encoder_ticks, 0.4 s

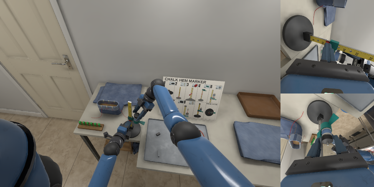R joints -29 56 32 32 -96 -107, 549 182 997, -39 40 -83, -69 -72 -2, 46. L joints 4 -21 109 15 -20 -108, 511 228 929, 93 -2 -35, 35 -3 93, 0. Torso joints 745. Base. Camera 106 24 1671, 66 21 -72, 30 -95 0
1716,2680,2410,2417,955,835,46,2098,1813,3285,2223,1826,821,0,745,0,0,2048

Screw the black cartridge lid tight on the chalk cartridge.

1714,2703,2363,2406,963,802,37,2098,1813,3285,2225,1825,819,0,745,0,0,2048
